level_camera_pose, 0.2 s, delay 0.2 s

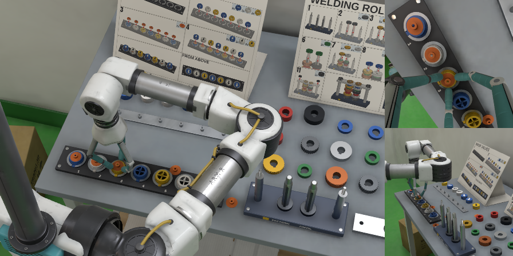R -254 1430 852, 0 100 -1, 96 0 26, 27, tips 0 -20 199, 17 10 199, -17 10 199. Base. Camera 1468, -4 83 56, 100 4 0
R437858463500600499596500526027t500500500i500500500m500500500 B500500500

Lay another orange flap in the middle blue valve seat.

R437854463500600499596500526032t500498501i502501501m498502501
